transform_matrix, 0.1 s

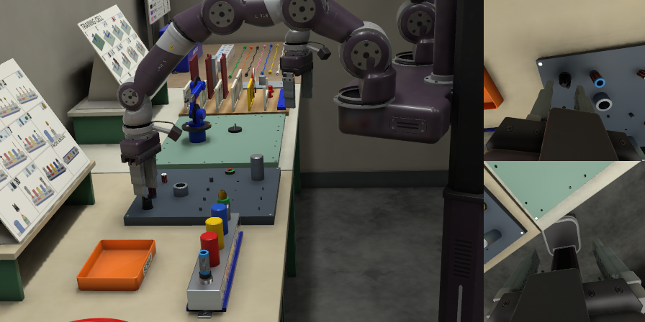R 351 -80 155, 0 0 -100, 0 -100 0, 94. L 516 399 56, -1 0 -100, 10 -100 0, 39. Base. Camera -443 1526 648, 49 -80 -35, -86 -50 -6
right matrix: 1.000 0.000 -0.001 0.351 0.000 -1.000 -0.002 -0.080 -0.001 0.002 -1.000 0.155; gripper: 0.094
left matrix: 0.995 0.098 -0.007 0.516 0.098 -0.995 0.002 0.399 -0.007 -0.002 -1.000 0.056; gripper: 0.039
base: 0.000 0.000 0.000

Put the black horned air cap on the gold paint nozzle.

right matrix: 1.000 0.000 -0.003 0.352 0.000 -1.000 -0.002 -0.080 -0.003 0.002 -1.000 0.155
left matrix: 0.995 0.098 -0.005 0.518 0.098 -0.995 0.002 0.399 -0.005 -0.002 -1.000 0.049
